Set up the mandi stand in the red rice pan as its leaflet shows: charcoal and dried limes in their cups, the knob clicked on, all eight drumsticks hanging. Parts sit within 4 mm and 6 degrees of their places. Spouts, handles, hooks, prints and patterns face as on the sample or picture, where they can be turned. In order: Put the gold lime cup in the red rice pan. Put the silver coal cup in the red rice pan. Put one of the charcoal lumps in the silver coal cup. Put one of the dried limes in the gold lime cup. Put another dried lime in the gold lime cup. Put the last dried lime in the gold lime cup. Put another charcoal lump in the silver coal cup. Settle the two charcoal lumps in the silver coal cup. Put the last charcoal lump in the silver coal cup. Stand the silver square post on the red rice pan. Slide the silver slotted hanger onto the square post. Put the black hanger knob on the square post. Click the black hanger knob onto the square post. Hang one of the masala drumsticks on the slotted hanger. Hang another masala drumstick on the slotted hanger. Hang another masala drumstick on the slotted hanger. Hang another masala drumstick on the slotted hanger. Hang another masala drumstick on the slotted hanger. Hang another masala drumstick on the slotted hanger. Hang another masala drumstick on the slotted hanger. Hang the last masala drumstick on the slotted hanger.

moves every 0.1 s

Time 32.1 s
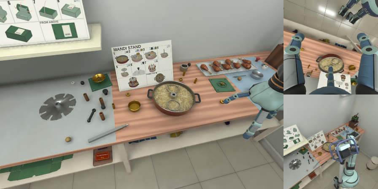C548 R596597315501600500400501498142t500418647i571541647m429541647e552506245 E499548

Rt500501500i499500500m501500500
R496502502t500512500i490494500m510494500
R489505505500499500500
R480509511500497500500t500510499i491495499m509495499
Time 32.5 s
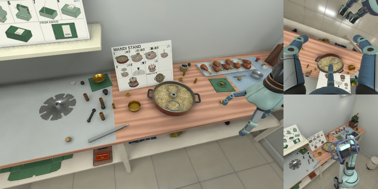C548 R593599317501600500400501497126t500429647i561535647m439535647e552506245 E499548

R472512516500496499500t500507499i491495499m509495499
R465514520500496499500t500506500i490495500m510495500
R459515525500495500500t500506500i490494500m510494500
R457515526500494500500t500506500i495497500m505497500
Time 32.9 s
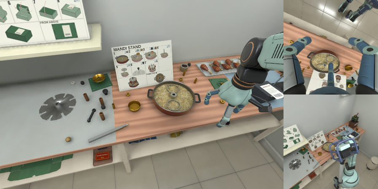C547 R577605326502600499401502490104t500437647i550529647m450529647e554507249 E499548

R455516526500494500500t500507500i496497500m504497500
R456517525500495500500t500508500i497498500m503498500
R455518525500495500500t500499500i495497500m505497500
R455518524501495500500t500503500i488493499m512493499
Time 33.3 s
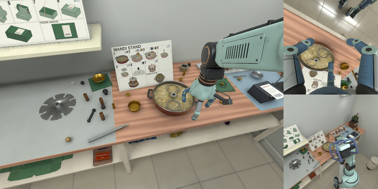C548 R558613337504600499402504482094t500442647i546527647m454527647e554509260 E499548

R456518523501495500500t500499500i499499500m501499500
R455519523501495500500t500508500i495497500m505497500
R456520523501495500500t500502500i506504500m494504500
R457520522501495500500
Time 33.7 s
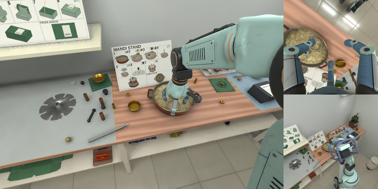C548 R538621348505600500404505474087t500447647i544525646m456525646e549514272 E499548

R457521521501494500500i505503500m495503500
R456521521501494499500
R456521521501495499500
R455521521501495500500
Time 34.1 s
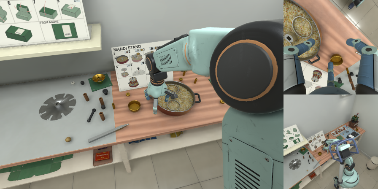C548 R518630357507600501406507466093t500446647i547527646m453527646e540522285 E499548

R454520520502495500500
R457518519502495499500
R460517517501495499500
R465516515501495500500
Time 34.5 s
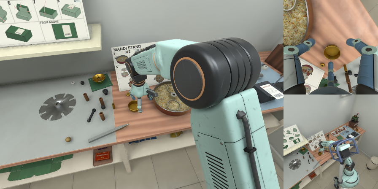C548 R500638366509600503409509459093t500446647i547527646m453527646e529533295 E499548

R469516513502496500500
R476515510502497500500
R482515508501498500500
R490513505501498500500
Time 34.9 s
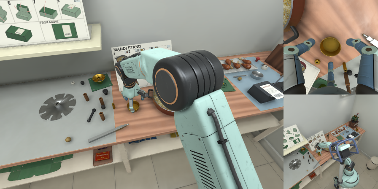C548 R490645370509599505411510455093t500446647i547527646m453527646e522541300 E499548

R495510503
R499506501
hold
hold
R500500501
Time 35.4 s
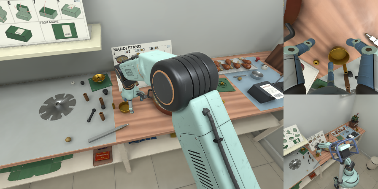C548 R490647371509599506411511455093t500446647i547527646m453527646e521543301 E499548

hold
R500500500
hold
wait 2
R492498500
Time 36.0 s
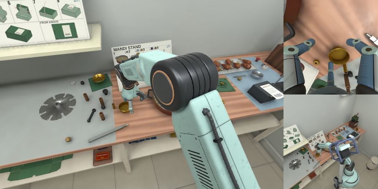C548 R490647371509599506411510455093t500446647i547527646m453527646e521543301 E499548

R484496499
R478494499
R475493499
R479496498
